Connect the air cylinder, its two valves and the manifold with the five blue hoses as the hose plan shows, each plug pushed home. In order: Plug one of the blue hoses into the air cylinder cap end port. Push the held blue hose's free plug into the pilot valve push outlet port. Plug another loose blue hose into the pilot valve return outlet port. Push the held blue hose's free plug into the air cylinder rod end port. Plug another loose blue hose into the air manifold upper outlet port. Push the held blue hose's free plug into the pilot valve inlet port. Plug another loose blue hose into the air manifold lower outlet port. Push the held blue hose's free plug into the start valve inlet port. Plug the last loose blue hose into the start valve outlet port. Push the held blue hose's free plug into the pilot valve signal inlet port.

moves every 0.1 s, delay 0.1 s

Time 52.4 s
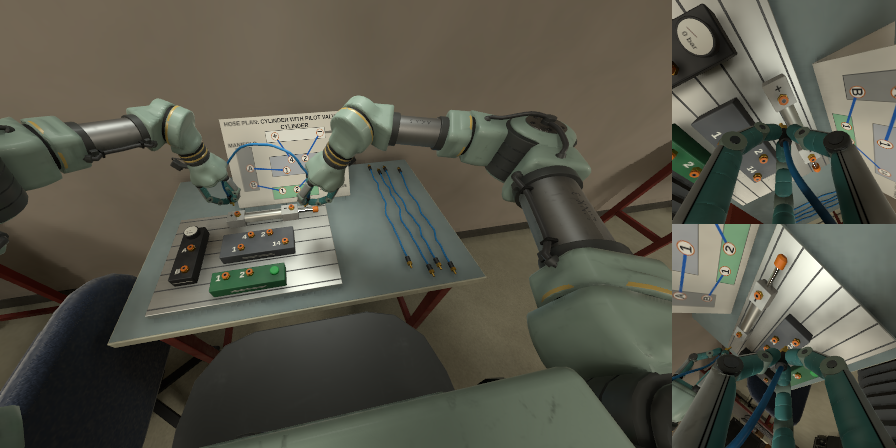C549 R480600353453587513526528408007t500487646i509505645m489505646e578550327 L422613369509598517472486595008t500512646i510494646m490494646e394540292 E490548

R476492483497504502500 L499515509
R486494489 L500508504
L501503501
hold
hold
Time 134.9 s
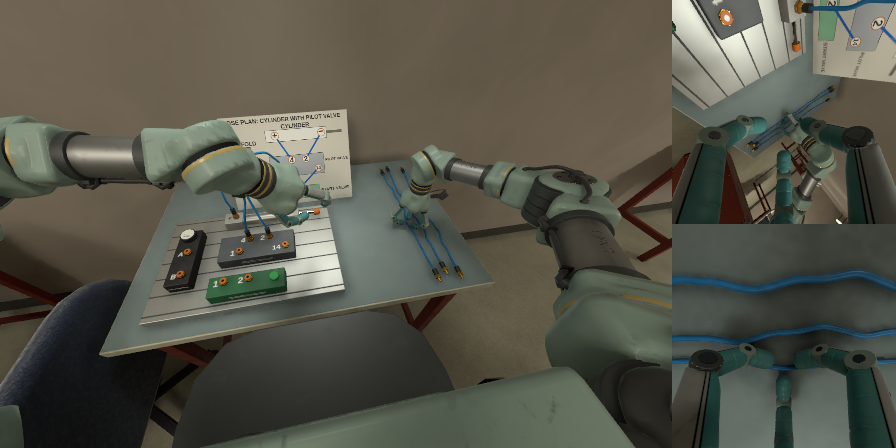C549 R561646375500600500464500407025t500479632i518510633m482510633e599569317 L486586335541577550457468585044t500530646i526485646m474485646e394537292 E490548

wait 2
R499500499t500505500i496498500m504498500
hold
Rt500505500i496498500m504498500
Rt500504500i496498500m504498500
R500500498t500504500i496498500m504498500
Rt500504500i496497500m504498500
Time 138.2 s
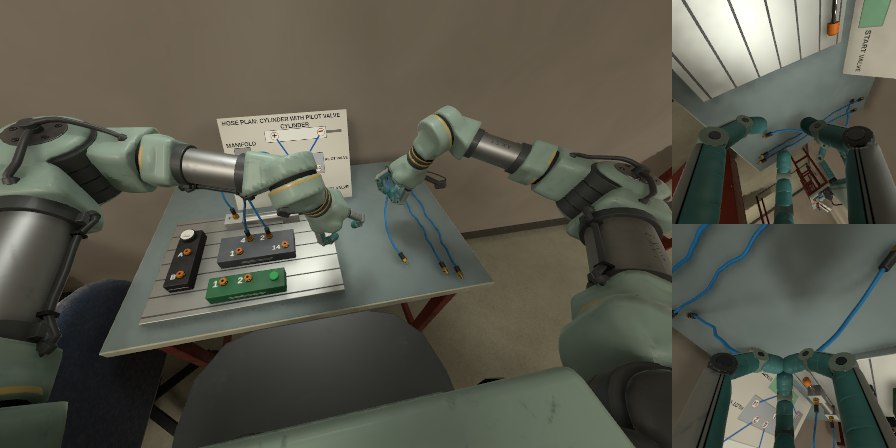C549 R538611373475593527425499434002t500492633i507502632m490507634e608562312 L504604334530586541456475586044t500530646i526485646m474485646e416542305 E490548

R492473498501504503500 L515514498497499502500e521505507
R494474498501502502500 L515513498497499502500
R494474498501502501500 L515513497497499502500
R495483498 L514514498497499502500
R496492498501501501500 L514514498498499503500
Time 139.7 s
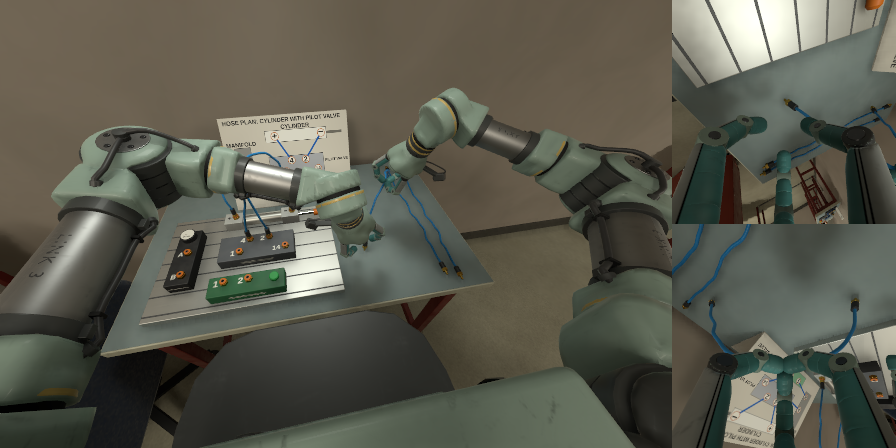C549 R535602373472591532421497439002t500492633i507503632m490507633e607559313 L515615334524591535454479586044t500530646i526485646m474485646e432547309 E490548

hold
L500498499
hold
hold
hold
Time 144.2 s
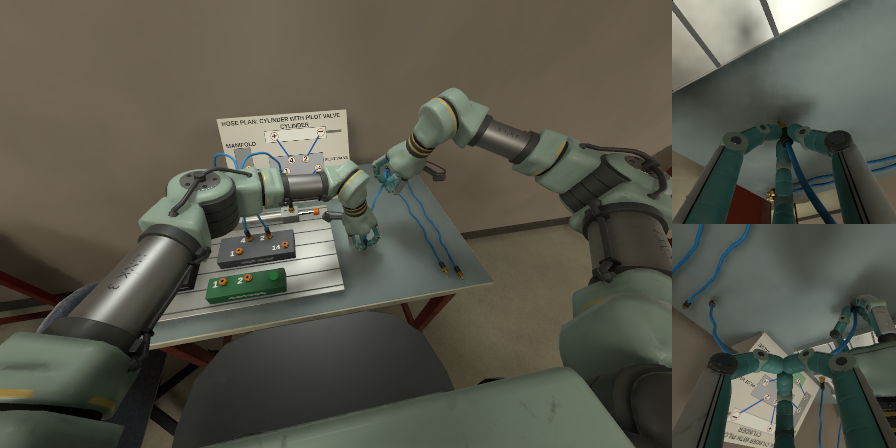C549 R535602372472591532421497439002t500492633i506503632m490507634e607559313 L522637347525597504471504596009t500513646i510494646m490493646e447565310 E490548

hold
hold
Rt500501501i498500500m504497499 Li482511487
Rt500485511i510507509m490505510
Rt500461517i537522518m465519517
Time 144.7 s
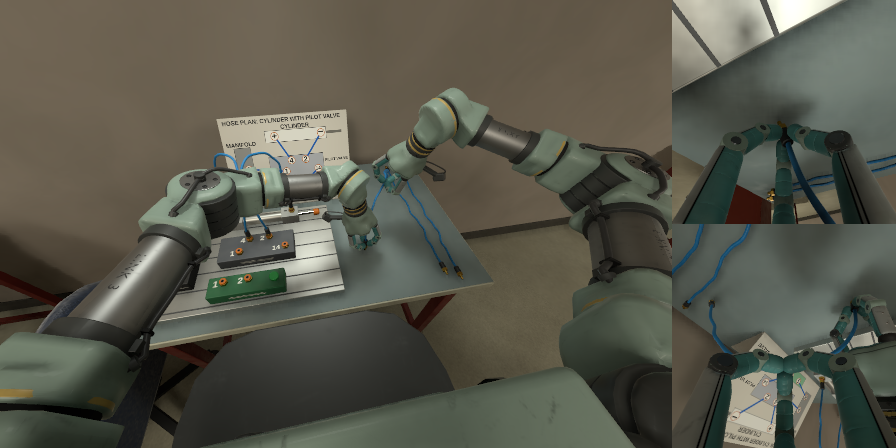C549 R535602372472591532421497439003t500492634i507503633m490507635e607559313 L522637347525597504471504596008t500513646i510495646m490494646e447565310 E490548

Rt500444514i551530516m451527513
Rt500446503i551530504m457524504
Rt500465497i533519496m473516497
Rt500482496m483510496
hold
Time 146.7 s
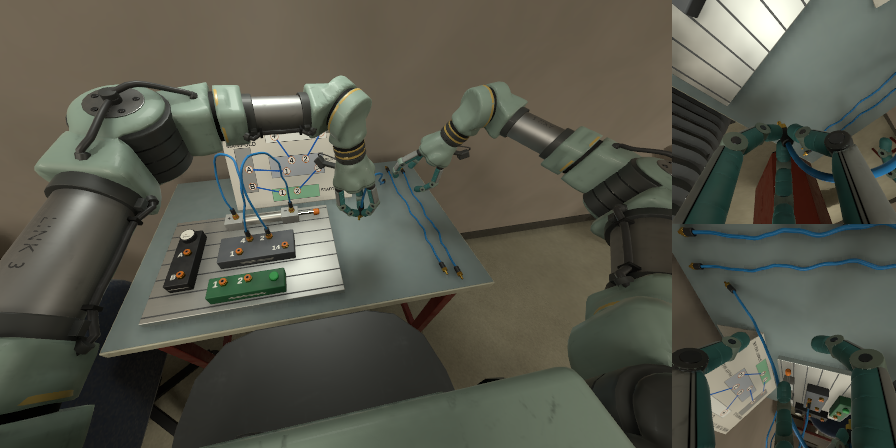C549 R554602382462590523468510406072t500450647i536521647m465520647e613557308 L514596342519598502513496599008t500513646i509495646m490494646e440535308 E490548

R520502510505478498500t500512500i495497500m504497500 L489457491503517503500
R521502510506478497500t500512500i495497500m504497500 L489457491503517503500
R521502510506478497500t500512500 L491459492502514503500
R520502509505479497500t500502499i494496498m506497498 L492462493501511502500
R518503509505479498500t500502500i499499500m501500500 L495467495501507502500
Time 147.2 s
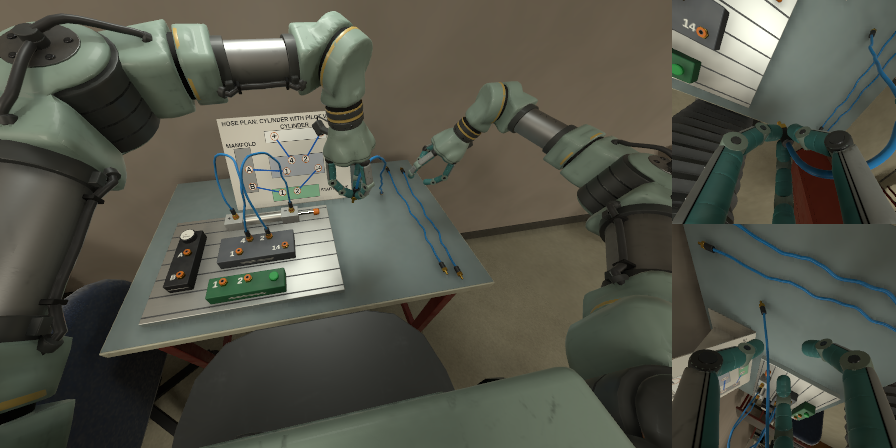C549 R563603386458589516500518402047t500467647i527516647m473515647e611557310 L510579339515599502536493593008t500513646i509495646m490494646e438522304 E490548

R513504508505478498500t500503499i497499499m503499499 L497472497
R505508505505478497500t500507499i494497499m506497499 L498476498
R495511503505478497500t500500501i499500500m501500500 L499477498
R488514500505478497500t500500501i503501501m497502501 L499478498
R484515499505478497500 L499478498
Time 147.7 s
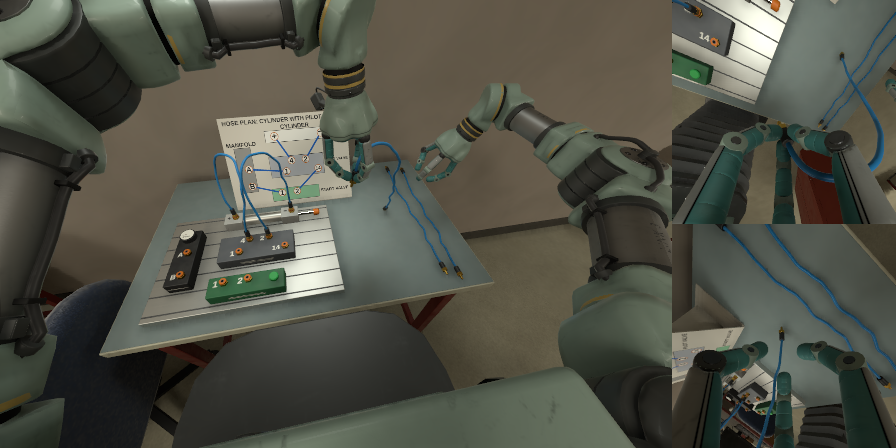C549 R566607390457590509532524408039t500470646i522513646m478513646e605556314 L509568338514599502540493591008t500513646i509495646m490494646e439515301 E490548

R484516498505478497500
R483515499505479498500i501501500 L499494498
R486513499504482498500 L499502499
R488510499504485498500 L499505499
R492506498 L499504499
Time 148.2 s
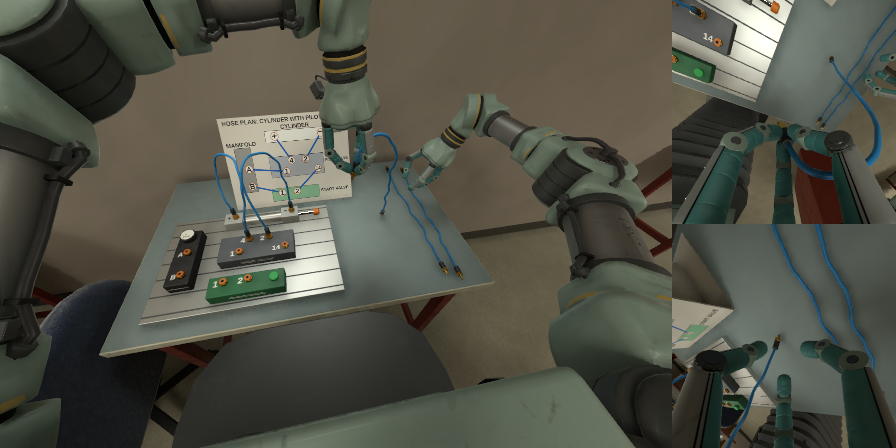C549 R560613390458591502557528423044t500470647i526515646m474515646e598558318 L509564338514599501540493591008t500513646i509495646m490494646e441512300 E490548

L499502498
hold
hold
R500498498500500500500
hold
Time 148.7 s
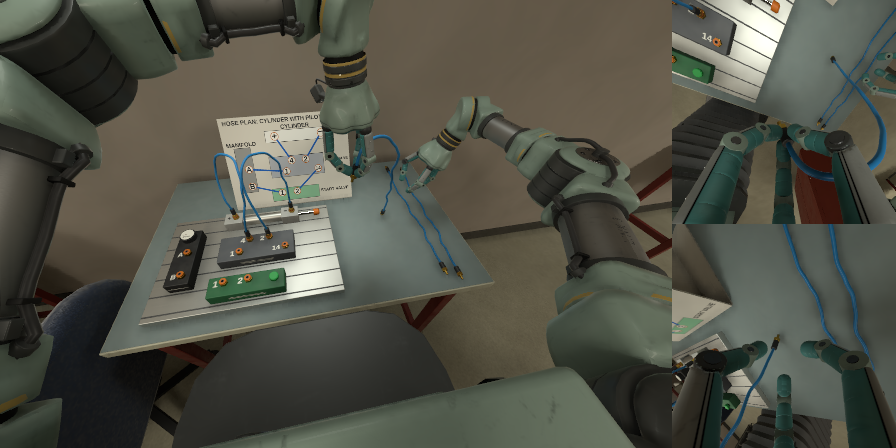C549 R559615389459591501563529428044t500470647i526515646m474515646e597559319 L509566338514599501540493591008t500513646i509495646m490494646e440513300 E490548

hold
hold
hold
hold
R499498497
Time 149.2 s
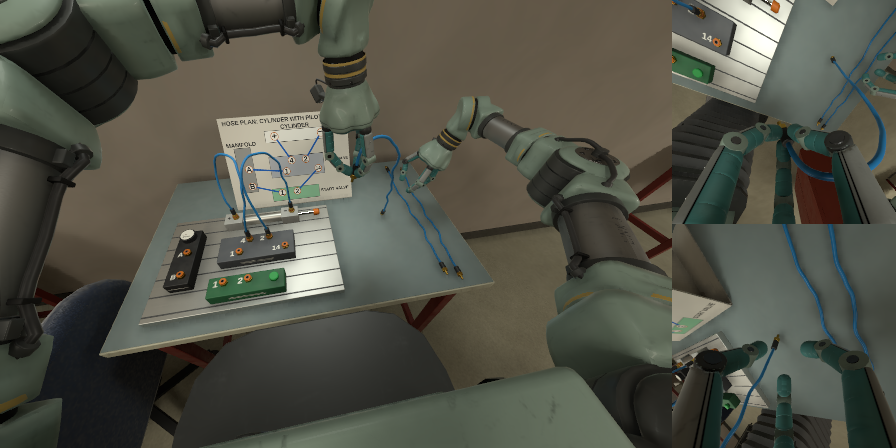C549 R559615389459591501563529428044t500470647i526515646m474515646e597559319 L509566338514599501540493591008t500513646i509495646m490494646e440513300 E490548

hold
R499498497
hold
R499498498
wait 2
R493505493504500499500
R487512487508499497500
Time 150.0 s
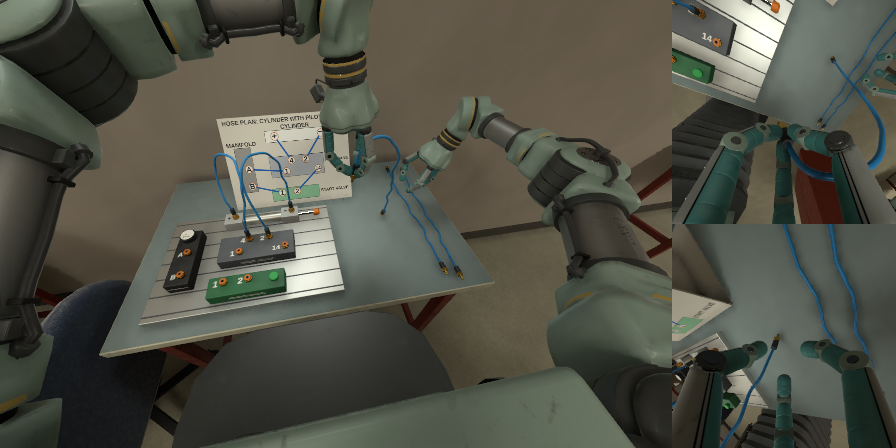C549 R559615389459591501563529428044t500470647i526515646m474515646e597559319 L509566338514599501540493591008t500513646i509495646m490494646e440513300 E490548

R479522478513499495500
R474526474517499494500
R473526474517499495500
R476521478515499496500
R484513485
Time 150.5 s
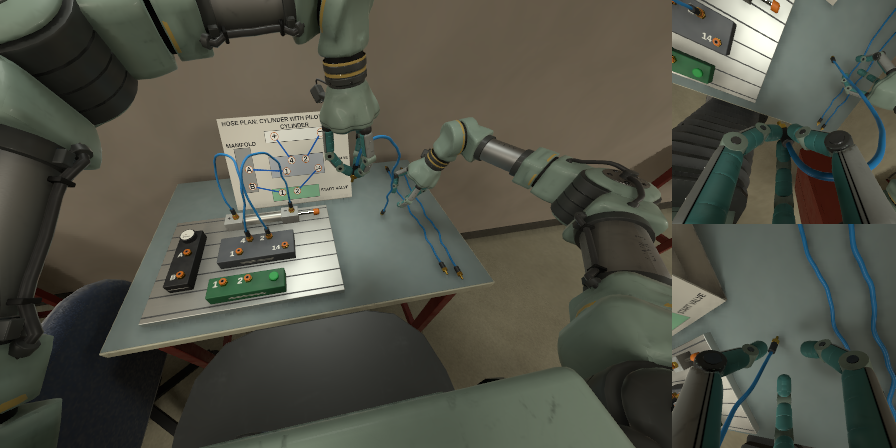C549 R551624382465592517567537435044t500470647i526515646m474515646e608565311 L509566338514599501540493591008t500513646i509495646m490494646e440513300 E490548

R492506492505500499500
hold
R499499498
hold
hold
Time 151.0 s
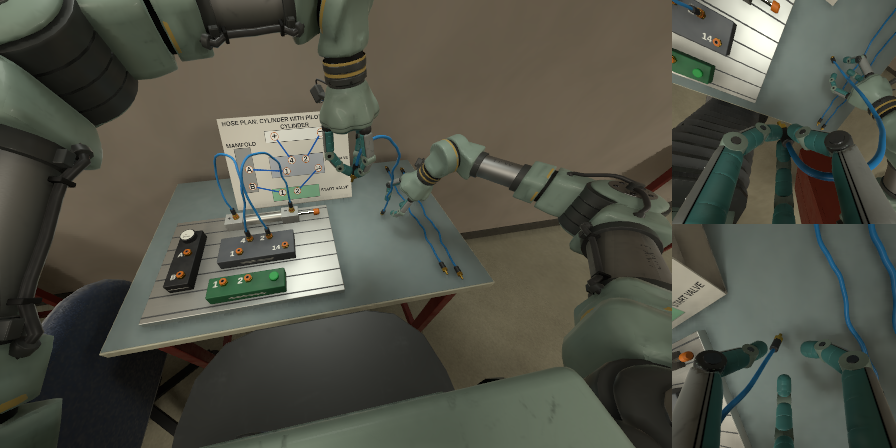C549 R548628379467591525567541439044t500470647i526515646m474515646e611567309 L509566338514599501540493591008t500513646i509495646m490494646e440513300 E490548

R495503500t500501500m501499500
R491509501500500499500t500505498i494496498m506496498
R486516503t500503500i498498500m502498500
R483520504500500498500t500504499i496497499m504498499
R484520504t500509497i489494496m511494496
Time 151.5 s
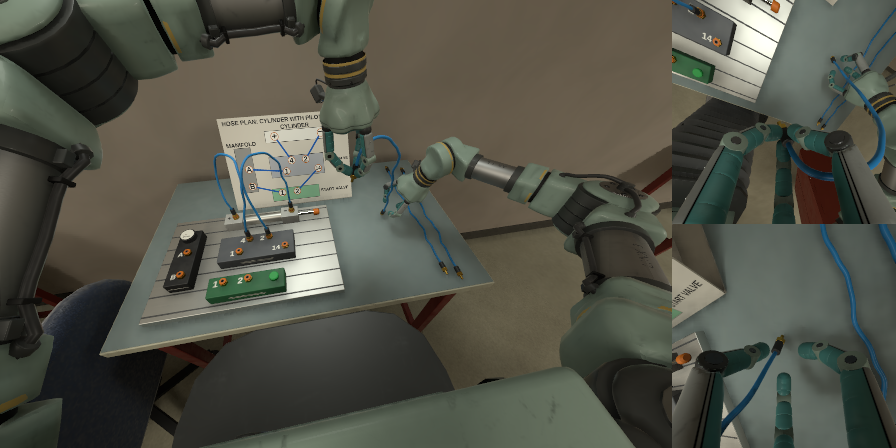C549 R545631380468591525568541439037t500473646i523513646m477513646e609569310 L509566338514599501540493591008t500513646i509495646m490494646e440513300 E490548

R486516503t500502500i497499500m503499500
R491509502501501499500t500506498i492496497m508495497
Rt500495502i506503503m494503503
hold
Rt500500502i501501503m499501503
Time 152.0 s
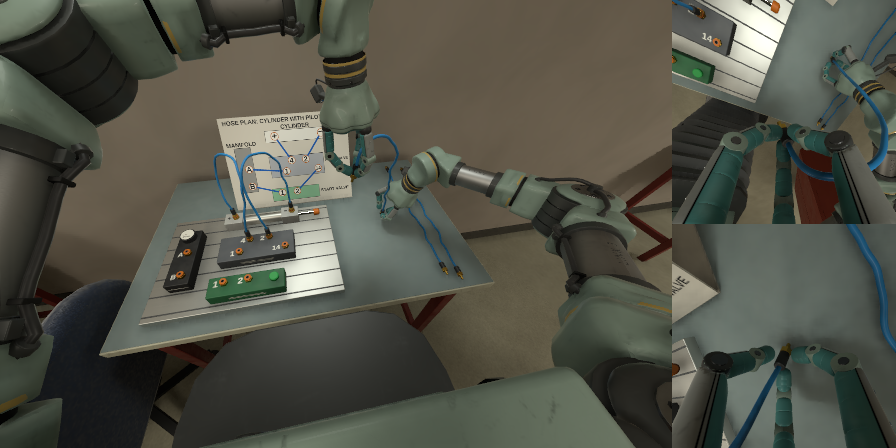C549 R541638381469592525568540438023t500479644i516509644m484509644e604572313 L509566338514599501540493591008t500513646i509495646m490494646e440513300 E490548

Rt500503501
Rt500504500i496498500m505498500
Rt500505500i495497500m505497500
Rt500505500i495497500m505497500
Rt500505500i495497500m505497500
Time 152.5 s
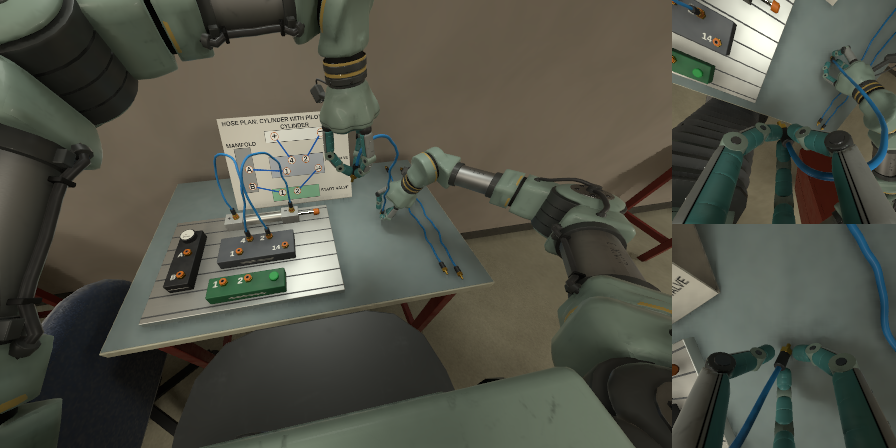C549 R540638381469592525568540438024t500479646i517510647m483510647e604572313 L509566338514599501540493591008t500513646i509495646m490494646e440513300 E490548

Rt500505500i495497499m505497499
Rt500505500i495497499m505497499
Rt500499500i495497500m501499500
Rt500503498i497498498m504497497
Rt500510495i490494493m512493493
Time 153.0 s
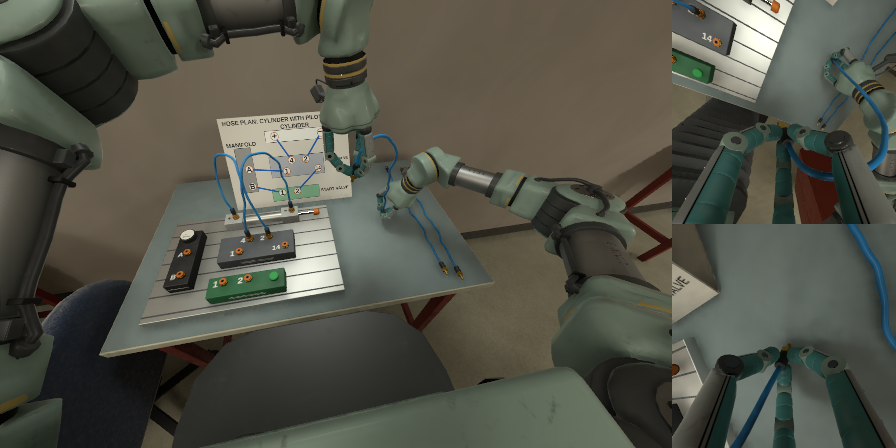C549 R540638381469592525568540438011t500485647i511506647m488507647e604572313 L509566338514599501540493591008t500513646i509495646m490494646e440513300 E490548

Rt500513494i487493491m515491491
hold
hold
R497488496499501501500 L491507494501498499500
R494476493498502502500 L482517489501495498500
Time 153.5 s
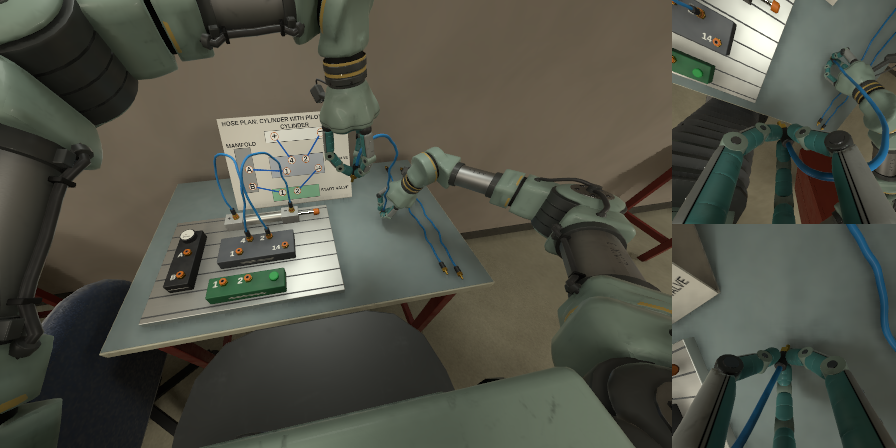C549 R540638381469592525568540438008t500486646i509506646m490507646e604572313 L509566338514599501540493591008t500513646i509495646m490494646e440513300 E490548

R490460489497504503500 L470529482501492498500
R486450487496505503500 L462537478501489498500
R483445483495507504500 L457542475501488498500
R481446480495507504500 L455543474501487497500
R476453473494507504500 L452539475501486497500
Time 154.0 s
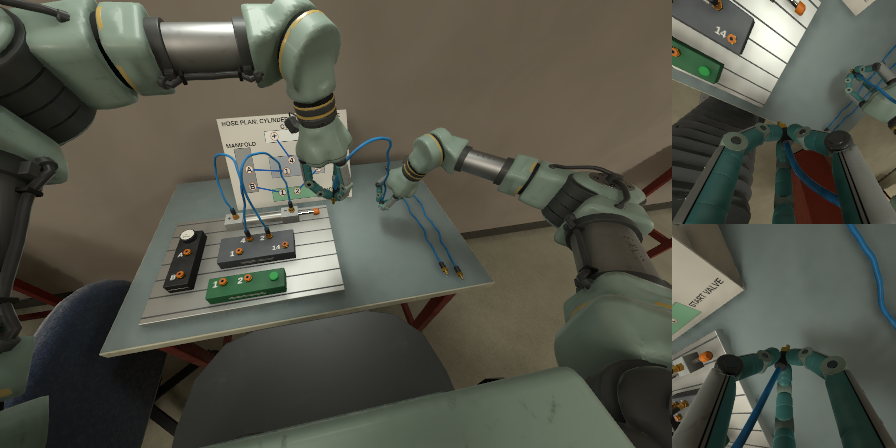C549 R536623377467592523562540433008t500487646i509506646m490507646e605566313 L497578332516599505529490595008t500513646i509495646m490494646e423519300 E490548

R470460468494507504500 L448533477501486497500
R464469463494507504500 L442523479501486498500
R460476460495507504500 L437515481501486498500
R459481459495507504500 L435506483502486498500
R459483458495507505500 L434502485502487498500
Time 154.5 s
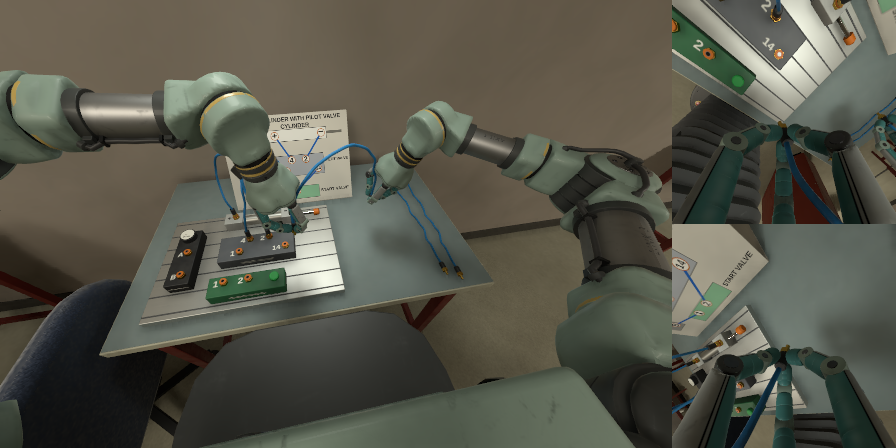C549 R524607364464591519552537423008t500487646i509506646m490507646e604559315 L475591323518598511508488599008t500513646i509495646m490494646e398528292 E490548

R459484458495506505500e483497511 L434500486501487498500
R459484458495506505500e480497512 L433499487501487498500
R459484458495506504500i489492493m513490492e476496514 L434499486501487498500
R459483458494507504500e472496515 L434498487502487498500
R459484458494506504500 L434501488501487498500
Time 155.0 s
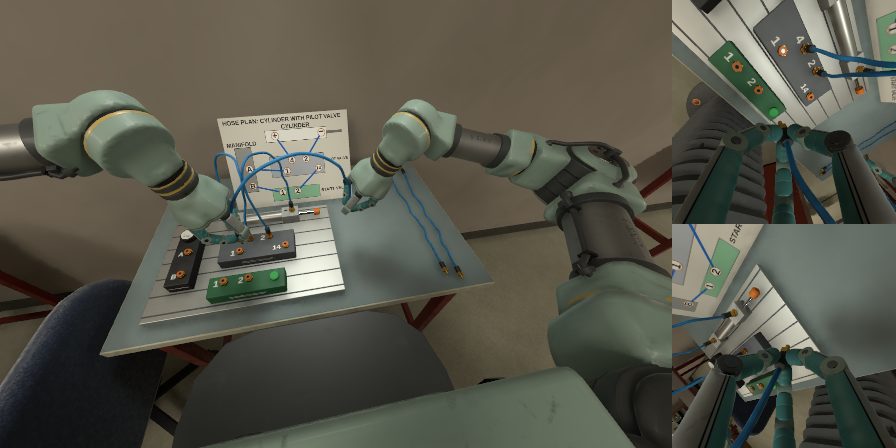C549 R506600346460590517542534416008t500486646i509506646m490507646e597558319 L447592317519597517488485598008t500513646i509495646m490493646e375533271 E490548

R459484458494506505500 L434503491501487498500
R458485460495506505500 L436509500501488498500
R456487463495507504500 L439515509501490498500
R452490468495506504500 L445523520501492499500
R448492475495506504500 L450528527501494500500
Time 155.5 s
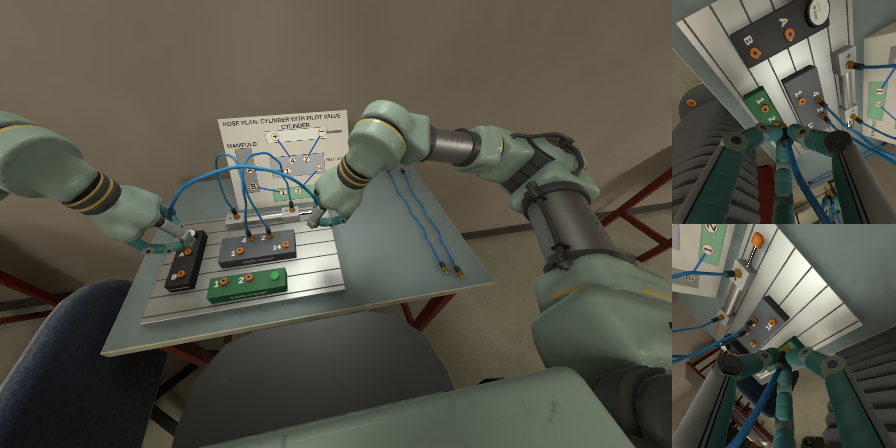C549 R488594329456589514531530410008t500486646i509505646m490506646e583557326 L419595316520596522470484594008t500513646i509495646m490493646e362541249 E490548

R445495481496505504500 L459531529501495500500
R444498485496505504500m512489492 L467531528
R444501487497504503500 L480530524
R445504488 L489527520
R452505490 L496522515501499501500
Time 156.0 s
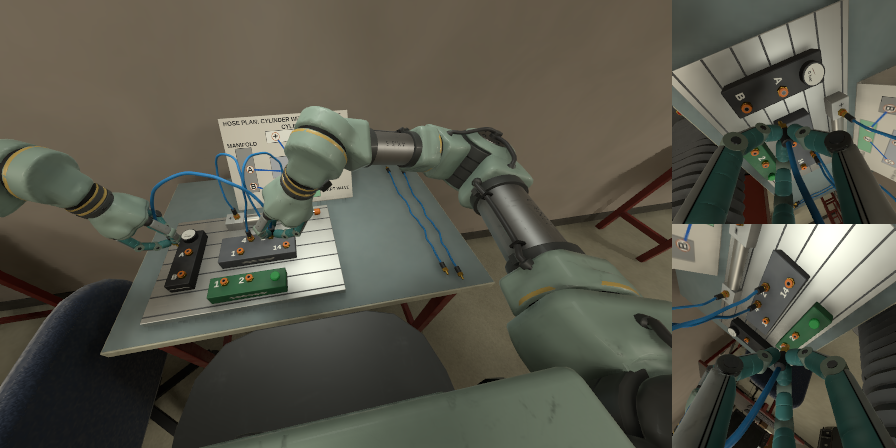C549 R465593321452587512523525406008t500486646i509505646m490506646e559557331 L401609327519595524464484592008t500513646i509495646m490493646e361547249 E490548

R462505492500501501500 L499517511
R478503494
L501503502
hold
hold
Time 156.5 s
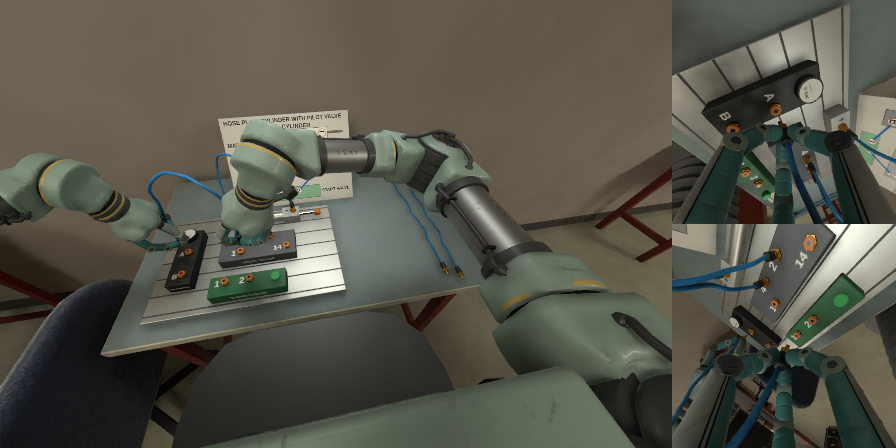C549 R450595318452587512521524405008t500486646i509505646m490506646e544558330 L400616332518595525463484591008t500513646i509495646m490493646e363550253 E490548

R501499499
hold
R501499500 L502498499
R503499501 Li483511488m518513487
L503498500
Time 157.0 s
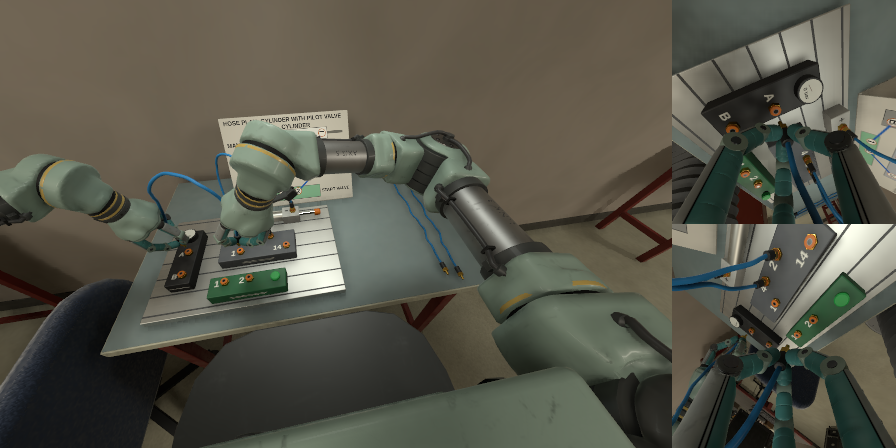C549 R450595318452587512521524405008t500486646i509505646m490506646e544559330 L400616332518595525463483591008t500513646i509495646m490493646e363550253 E490548

hold
R501499499
hold
hold
L500499498499500500500
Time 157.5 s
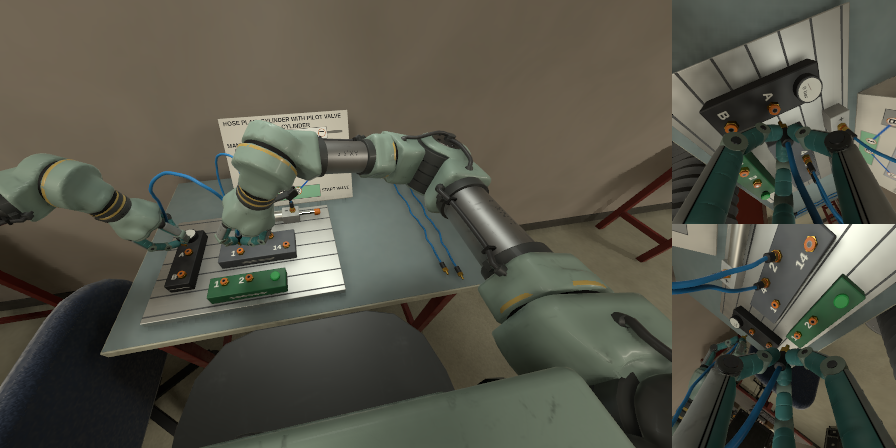C549 R450595318452587512521524405008t500486646i509505646m490506646e544559330 L400616332518595525463483591008t500513646i509495646m490493646e363550253 E490548

L499501499
L498502499498500500500
L498503500498500500500
L497503500498500500500
Rt500512494i490492494m512489492 L497504499498501500500
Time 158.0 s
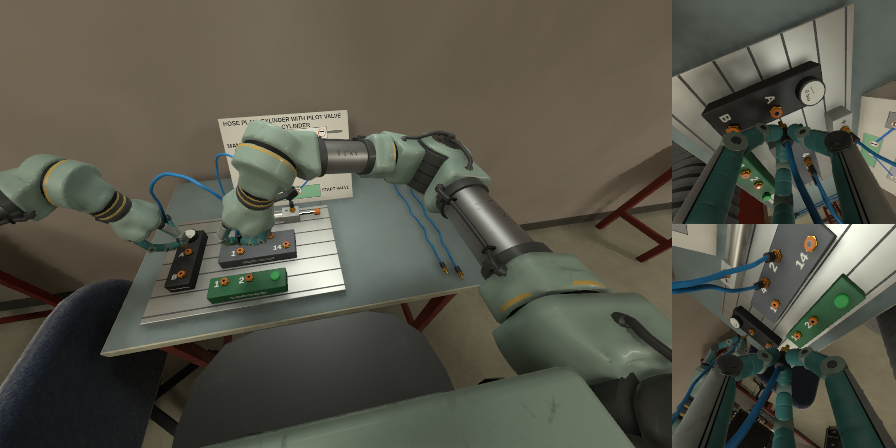C549 R450595318452587512521524405008t500486646i509505646m490506646e544559330 L399617332519596523463486592008t500513646i509495646m490493646e363551254 E490548

L497504499498501500500t500484491m517514487e503500507
L498504499e503500507
L499504500499500500500e503500507
L502504499499500500500
L503504499
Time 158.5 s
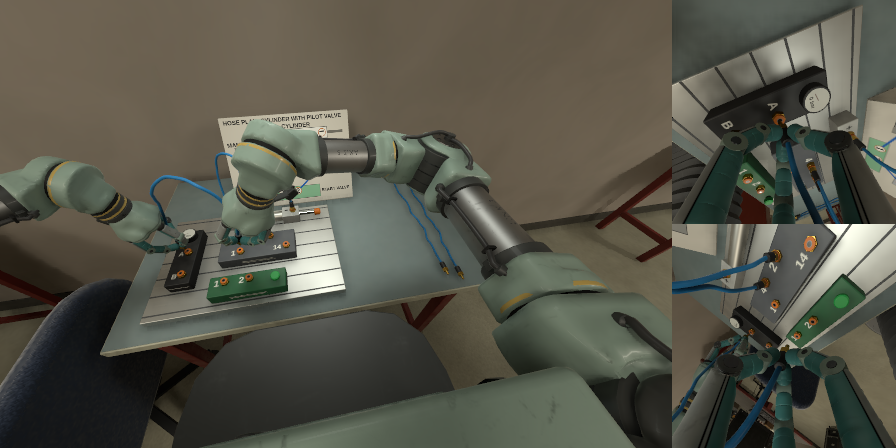C549 R450595318452587512521524405008t500486646i509505646m490506646e544558330 L398619332519596520464488592008t500513646i509495646m490494646e363550255 E490548

L504505499
L504505499
L503505499
L502505499t500485493i485510490m516513489
L502506499t500486493
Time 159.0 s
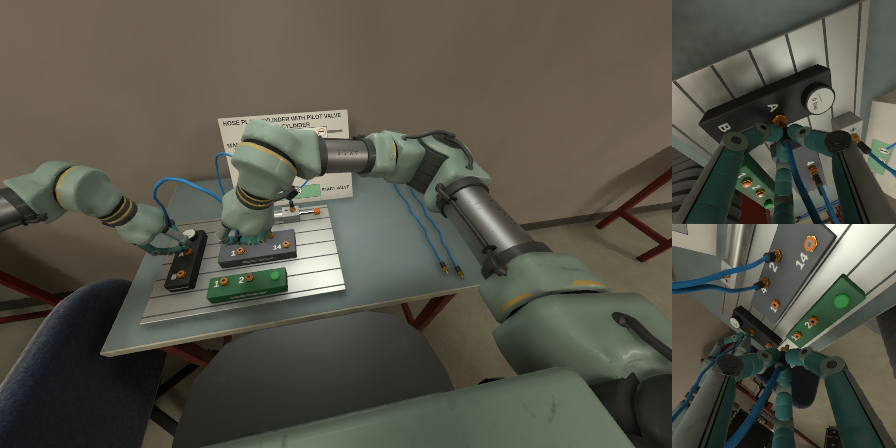C549 R450595318452587512521524405008t500486646i509505646m490506646e544558330 L399622332519596520464488592008t500513646i509495646m490494646e364551256 E490548

L502507499t500484491i483511488m517514487
L501507499i483511489
L501508499
L501510499
L501512499
